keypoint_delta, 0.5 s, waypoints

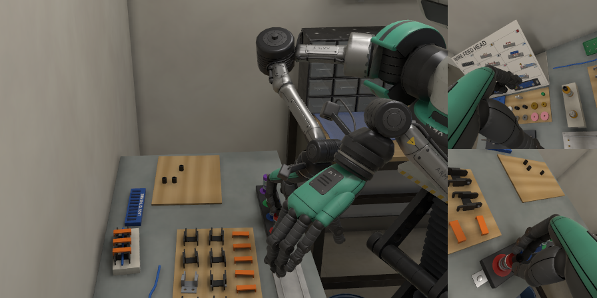R 132 743 1103, -2 100 -1, -63 0 78, 9, tips 14 36 125, 24 60 126, 6 59 125, -10 42 58, -22 41 53. L 119 506 649, 0 100 0, 90 0 44, 96, tips 15 12 123, 21 -106 124, 4 -106 125, -13 -107 122, -28 -104 102. Base. Camera 827, 0 47 89, 100 0 0

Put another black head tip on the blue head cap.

R476471530507500494495500508t501494500i500504500m500504500r500500503l501498505 L500500500 B500500500
